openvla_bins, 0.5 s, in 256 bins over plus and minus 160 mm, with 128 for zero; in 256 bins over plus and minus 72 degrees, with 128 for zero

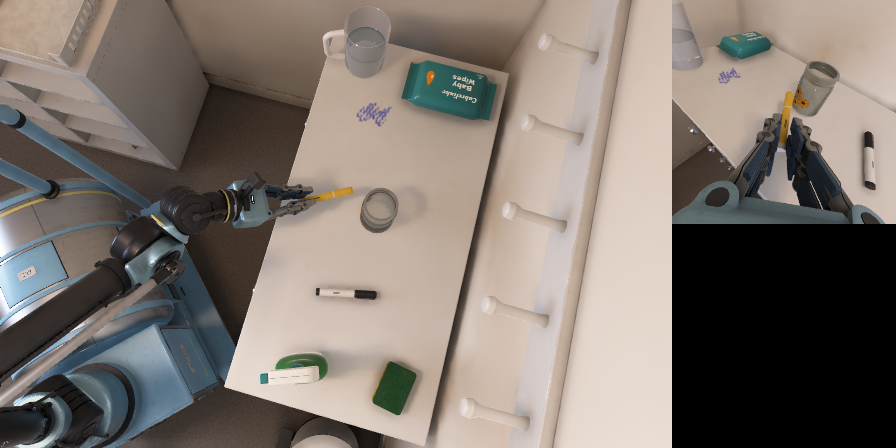R -74 -53 1065, 79 -10 60, 26 95 -18, 15. Camera 1934, 0 -21 -98

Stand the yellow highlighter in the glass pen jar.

155 94 90 172 112 141 1
